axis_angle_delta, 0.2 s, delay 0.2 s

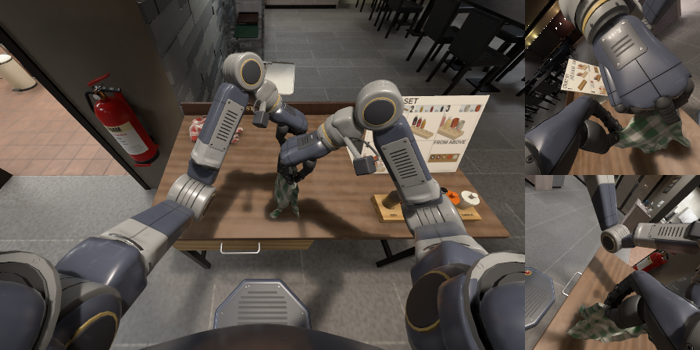R 376 -77 1057, 0 0 -100, 7 100 0, 0, tips 14 37 124, 22 50 125, 6 51 126, -10 43 56, -22 42 51. L 484 -76 1057, 0 0 -100, -7 100 0, 0, tips 12 -37 124, 24 -48 125, 8 -52 124, -11 -43 56, -22 -41 51. Base. Head 0 54. Camera 107 -1 1451, 58 0 -81, 0 -100 0

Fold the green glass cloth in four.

right position: -0.1 -3.7 0.1; rotation: 0.14 0.97 0.21 0.1; thumb: 0.6 3.6 -1.8; index: -0.3 -1.6 -0.8; middle: -0.1 -1.7 -1.0; ring: -0.1 0.0 0.0; little: 0.0 0.0 0.0
left position: 0.2 -3.7 0.2; rotation: -0.55 -0.83 0.06 0.2; thumb: 0.7 -3.7 -1.8; index: -0.7 1.7 -0.9; middle: -0.4 1.5 -0.8; ring: 0.0 0.0 0.0; little: 0.1 0.1 0.0
base: 0.0 0.0 0.0
